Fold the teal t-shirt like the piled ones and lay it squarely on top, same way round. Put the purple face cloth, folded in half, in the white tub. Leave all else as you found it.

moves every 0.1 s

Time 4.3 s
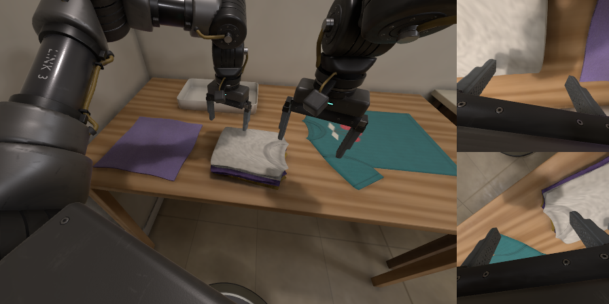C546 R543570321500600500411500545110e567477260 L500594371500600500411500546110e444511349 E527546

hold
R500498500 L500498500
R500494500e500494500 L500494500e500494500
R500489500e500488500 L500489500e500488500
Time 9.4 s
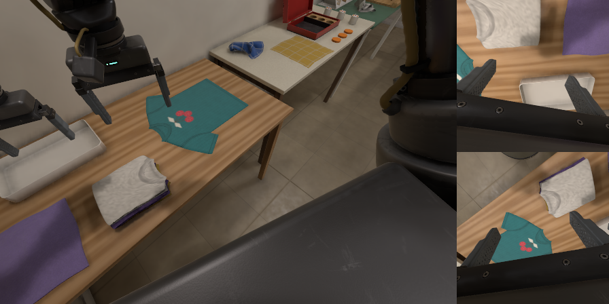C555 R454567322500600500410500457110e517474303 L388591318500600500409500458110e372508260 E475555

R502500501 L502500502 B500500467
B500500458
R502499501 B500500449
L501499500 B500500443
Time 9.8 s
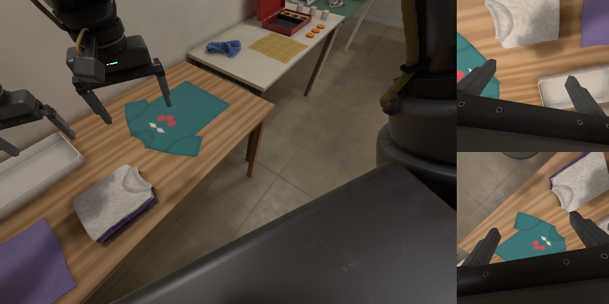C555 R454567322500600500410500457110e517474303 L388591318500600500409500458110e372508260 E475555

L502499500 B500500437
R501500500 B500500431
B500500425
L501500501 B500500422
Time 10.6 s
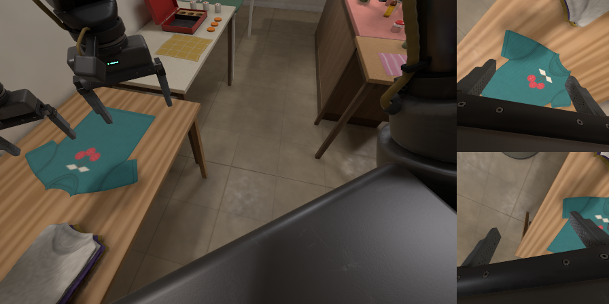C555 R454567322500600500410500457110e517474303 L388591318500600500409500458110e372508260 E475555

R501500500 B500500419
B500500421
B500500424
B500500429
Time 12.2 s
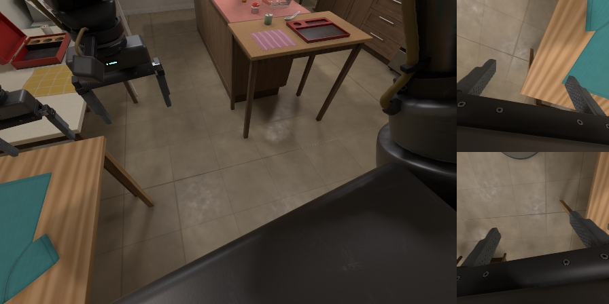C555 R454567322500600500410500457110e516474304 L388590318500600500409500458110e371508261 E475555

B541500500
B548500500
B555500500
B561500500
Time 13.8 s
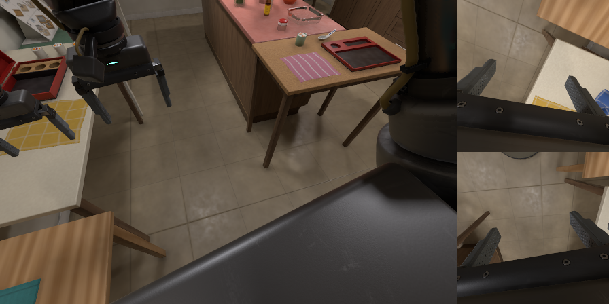C555 R454568322500600499410500457110e517474302 L388591318500600500409500458110e372508259 E475555

B510500500
B503500502
B501500508
B501500516
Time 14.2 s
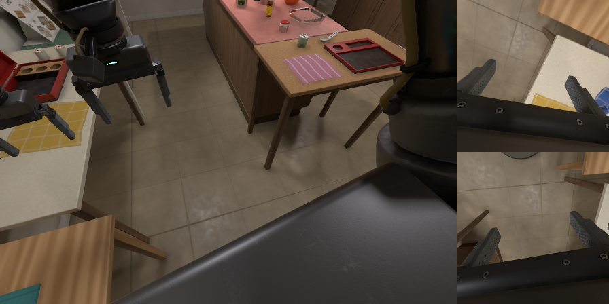C555 R454567322500600500410500457110e516474303 L388591318500600500409500458110e371508260 E475555

B503500524
L498501500 B504500531
B505500538
R499500499 L499500499 B506500544
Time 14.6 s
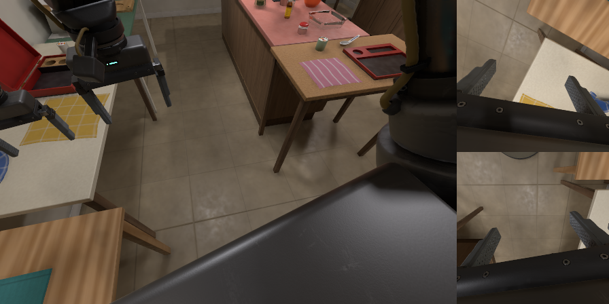C555 R454567322500600500410500457110e517474302 L388591318500600500409500458110e372508259 E475555

B507500551
B508501558
B509501563
L499500499 B510501567
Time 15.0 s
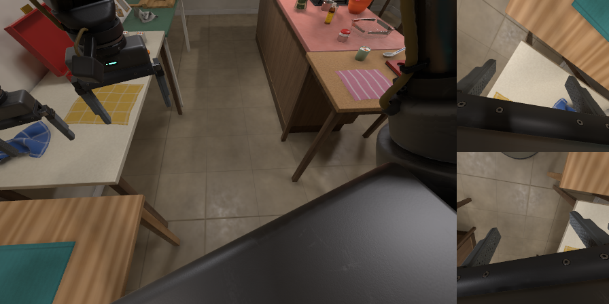C555 R454567322500600500410500457110e516474303 L388591318500600500409500458110e371508260 E475555

R499500499 L499500499 B510501571
B511501576
B511501578
B511501581
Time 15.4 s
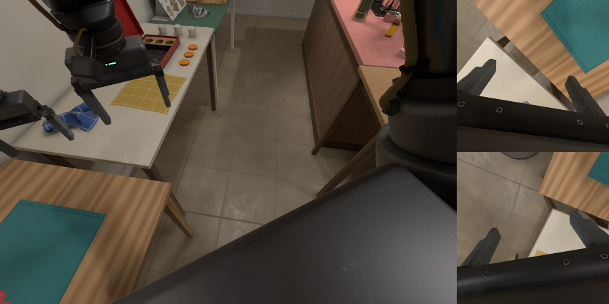C555 R454567322500600500410500457110e516474303 L388591317500600500409500458110e371508260 E475555

B511501585
L499500499 B512501584
B512501585
B512501586
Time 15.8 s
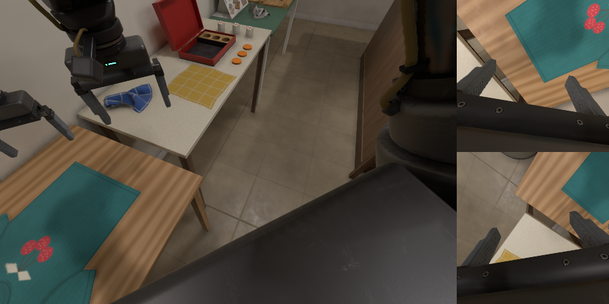C555 R454567322500600500410500457110e516474303 L387591317500600500409500458110e371508259 E475555

B512501584
B512501583
B511501580
B511501579
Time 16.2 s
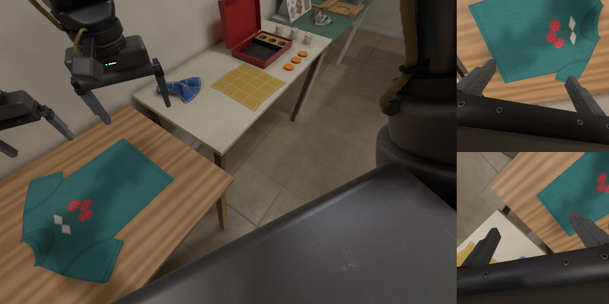C555 R454567322500600500410500457110e516474303 L388591317500600500409500458110e371508259 E475555

B510501576
B510501572
B509501566
B509501561
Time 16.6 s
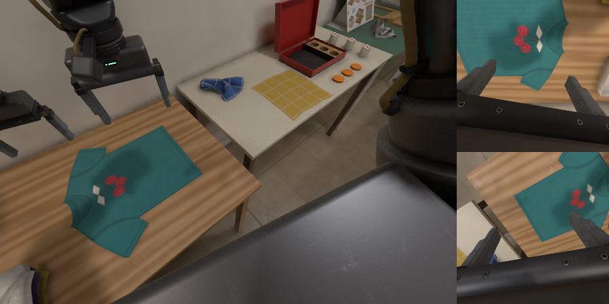C555 R454567322500600500410500457110e517474303 L388591317500600500409500458110e371508259 E475555

L502499500 B508501556
B507501550
L501500501 B506501544
R501499500 B505501537
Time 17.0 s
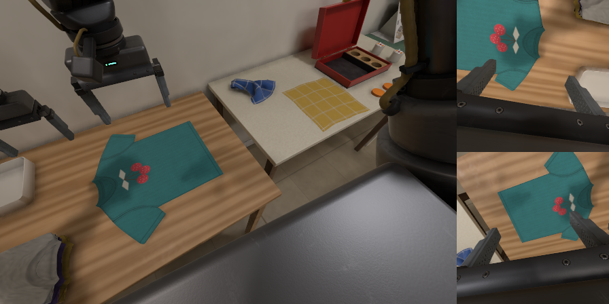C555 R454567322500600500410500457110e516474303 L388591317500600500409500458110e371508260 E475555

L501500500 B504501529
R502500501 B503501522
L502499501 B502501515
B501501508
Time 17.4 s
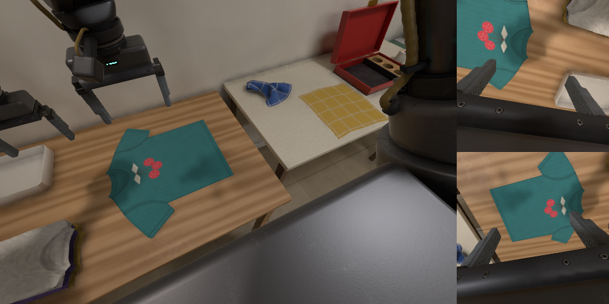C555 R454567322500600500410500457110e517474303 L388591318500600500409500458110e372508260 E475555

hold
hold
B500500500
E512499
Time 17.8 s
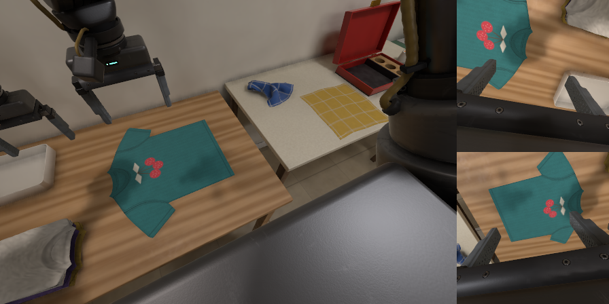C555 R454567322500600500410500457110e516474303 L388591318500600500409500458110e371508260 E475555

E538496
E568492
E587490
E585490
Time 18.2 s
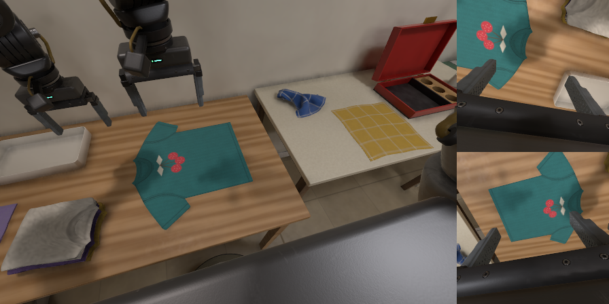C553 R475568329500600500402500478110e532474297 L410591340500600500402500479110e381509287 E488553

E561493
hold
hold
hold
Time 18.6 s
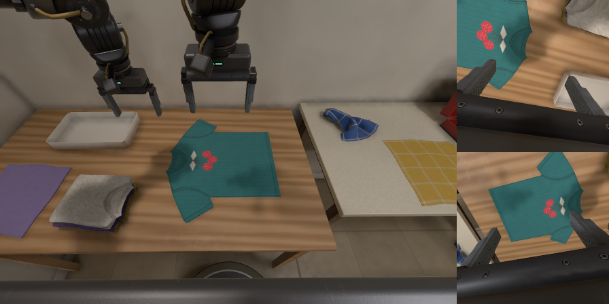C552 R496568332500600500400500499110e545475289 L434592356500600500400500499110e395509310 E500552

hold
hold
hold
R505504505500504500496 L501502503500504500496
R510509511500508500491 L503505505500508500491
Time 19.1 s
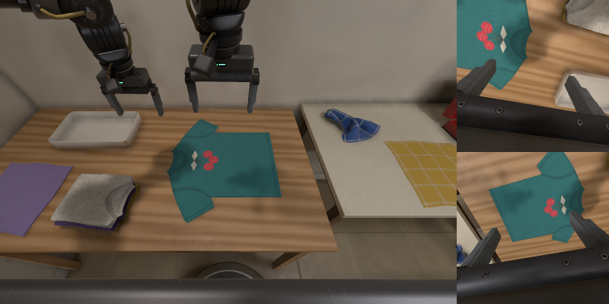C552 R498569334500600500400500503103e546475290 L435592357500600500400500504110e396509311 E500552

R514513515500510500500 L504507508500510500500
R516515517500512500494 L504508509500512500485
R517516519500514500500 L505509510500513500500
R517517519500514500493 L505510510500514500493
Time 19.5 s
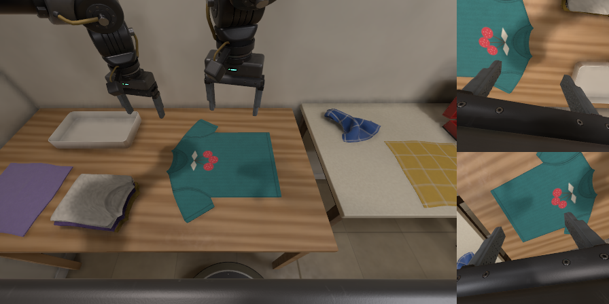C552 R504576341500600499402500522089e548479295 L437596361500600500402500521088e399511314 E500552

R519519521501515500500e513516521 L504510510501515500500
R520520522501516500493e515519523 L505512511501516500493
R521522523500516500500e515520523 L506513512500517500500
R522523524500517500492e516524525 L506514513500517500493
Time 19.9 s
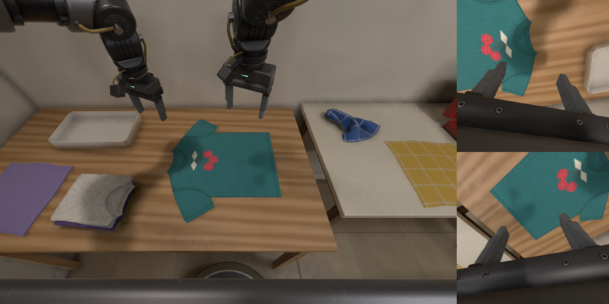C552 R513585351500600500410500544075e554487305 L439601366500600500410500544074e404514317 E500552

R521524524500517500500e518528526 L506514512500517500500
R521524523500518500494e517529524 L505516512500517500493
R521525523501518500500e516529522 L505516512500518500500
R521526523501518500493e514529520 L505517512501518500494
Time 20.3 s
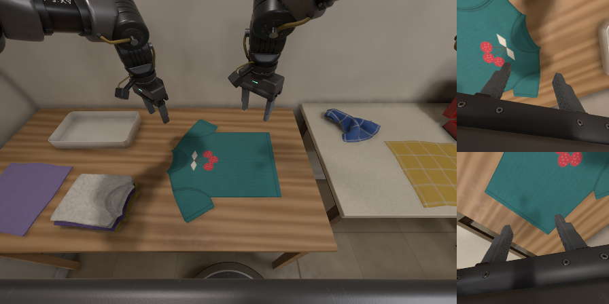C552 R521595361500600500424500566061e561499315 L441608371500600499425501566061e409517320 E500552

R521527523500517500500e511529518 L506517512501517500500e510516509
R520527522500517499495e510532517 L505518512500517500495e509521510
R519527521501516499500e510532516 L504519512500516500500
R518528520501516500495e510533515 L504520511500515500495
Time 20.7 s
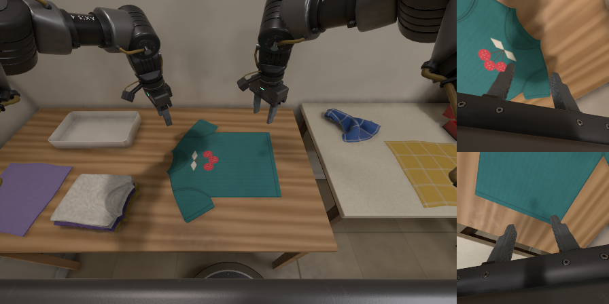C552 R530607370500600500443500582050e566512322 L443616376500600499443501582051e414524324 E500552

R517528519500515500500e507531513 L505520510501515500500e511517506
R516528518500514500497e503529510 L505519510501515500497e509519507
R514527516501513500500e503530509 L503520509500514500500e510519507
R512527515501513500500e503530508 L503521509500513500500e511519506
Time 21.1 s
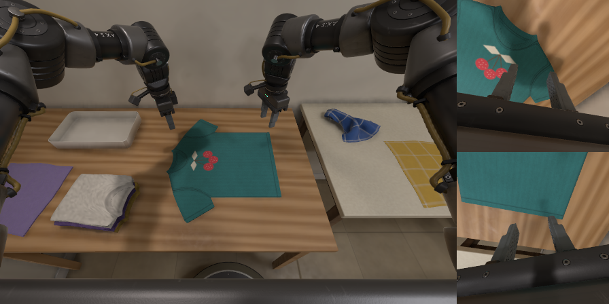C552 R536619377500600500461500592047e568525327 L445624380500600499462501592047e419532327 E500552

R512527513500512500500 L503521508501511500500e509520505
R510527512500511500500 L503520507501511500500e507520504
R509526511501510500500 L502520506500510500500
R507525509501510500500 L501520506500509500497
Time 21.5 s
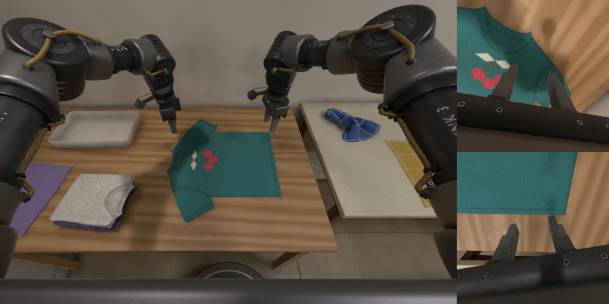C552 R541630382500600500477500597047e567536329 L446633383500600500477500597047e423540329 E500552

R507525508500509500500 L502520506500508500497
R506524507500508500500e494527503 L502520505500508500500e509520503
R505523506501507500500 L501519504501507500500e508520502
R504522506501506499500 L501519504501506500500e506517501
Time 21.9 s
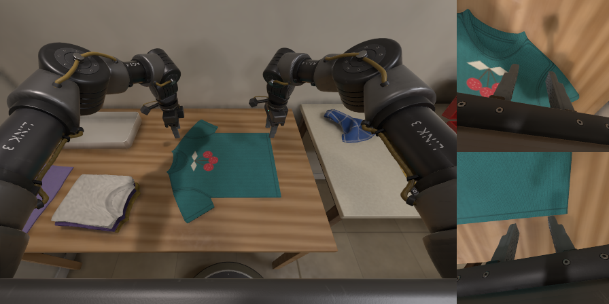C552 R543642385500600500488500599047e565548330 L447643385500600500488500599044e427550330 E500552

R504521505500505499500 L501519503501506500500e508517502
R503521503500505500500 L501519503500505500500e510520500
R503516505501505500500 L500515504500504500500e510516500
R503519502500504500500 L501517502500504501500
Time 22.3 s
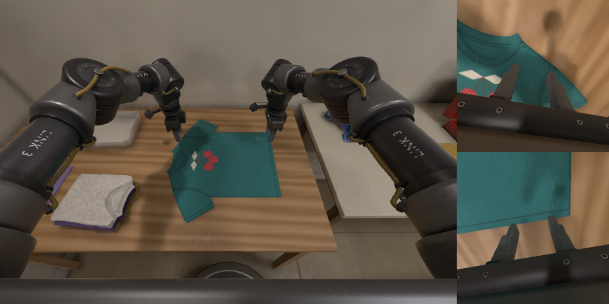C552 R544649387500600500495500600047e561555331 L447649387500600500495500600044e431556330 E500552

R502514503500503500500 L501513502500503500500
R501514501500502500500 L500513501500503500500
R500512501501502500500 L499512501
R500510501 L500510501501502500500
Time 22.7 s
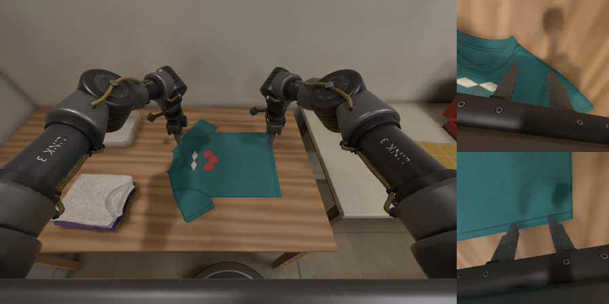C552 R545655388500600500499500600047e559561330 L447655387500600500499500600044e435561330 E500552

R501505501500501500500 L501505500
R500502500
hold
hold
L500500500
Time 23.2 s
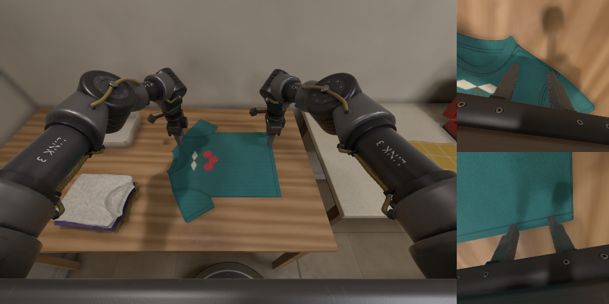C552 R545656388500600500499500600047e557563330 L447656387500600500499500600044e435562330 E500552

R501504500 L501504501
R501508500 L501508501
R500510500 L502510500
R500508501 L501509500
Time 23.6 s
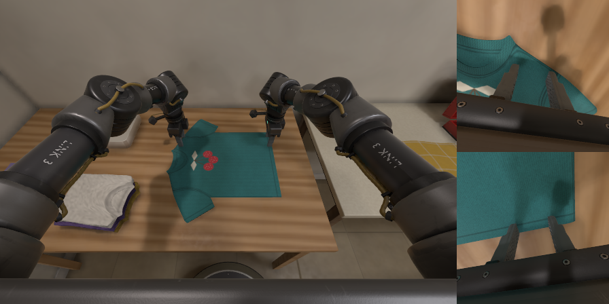C552 R545658388500600500499500600047e556565329 L447658388500600500499500600044e437564329 E500552

R499507500 L501507499
R500504500 L500504500
R500503500 L500503500
R500503500 L501503500
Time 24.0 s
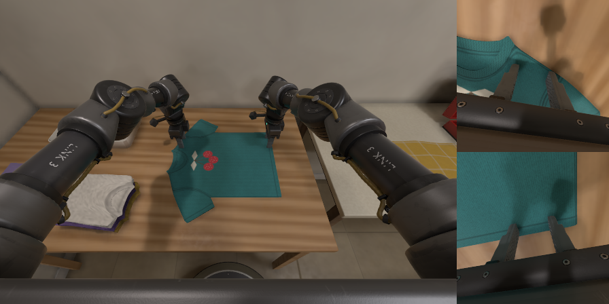C552 R545661388500600500499500600047e555567329 L448661387500600500499500600044e438567329 E500552

R500503500 L500503500
R500503500500500500497 L500503500
R500503499 L499503500
R500504499 L499504500
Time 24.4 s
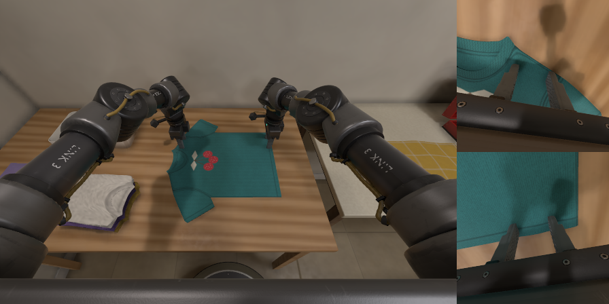C552 R545661388500600500499500600044e554569329 L448661388500600500499500600044e439568329 E500552

hold
R500503500500500500500 L500503500
hold
R500504500 L500504500
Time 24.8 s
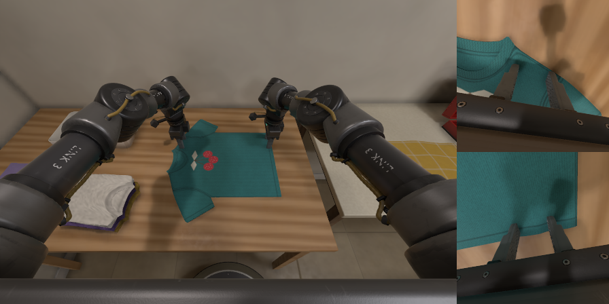C552 R545662388500600500499500600044e554568329 L448661388500600500499500600044e439568329 E500552

hold
hold
hold
R500503500500500500494 L500504500499500500494
hold
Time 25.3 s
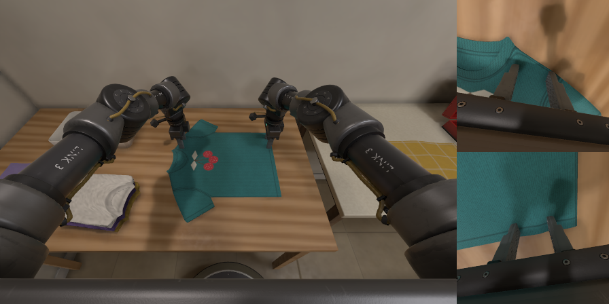C552 R545661388500600500499500600042e555568329 L448661388500600500499500600044e440568329 E500552

R500504500
hold
R500504500500500500494 L499503500500500501494
hold
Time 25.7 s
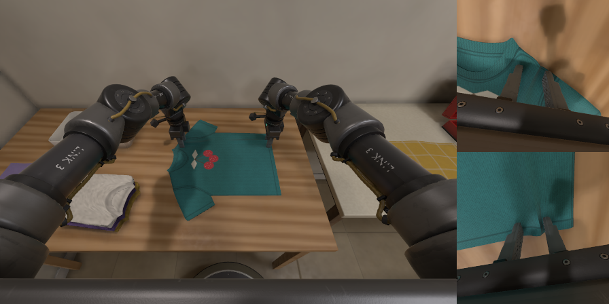C552 R545661388500600501500499600033e555568329 L448661388500600500499500600033e441568329 E500552

R500503500500500500494 L500504500500500500494
hold
R500504501500500500494 L500504500500500500494
hold
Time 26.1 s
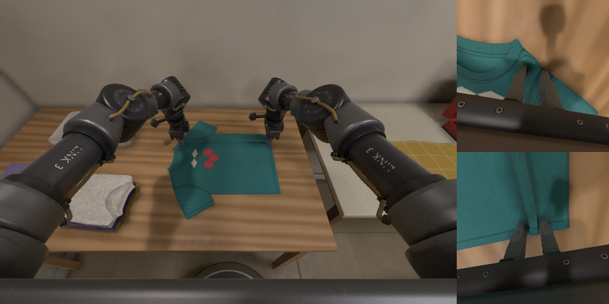C552 R545661389500600501500499600022e555568329 L448661388500600500499500600022e440568329 E500552

R500504500500500500494 L500503501500500500494
hold
R501504500499500500494 L500504500500500500494
L500504500
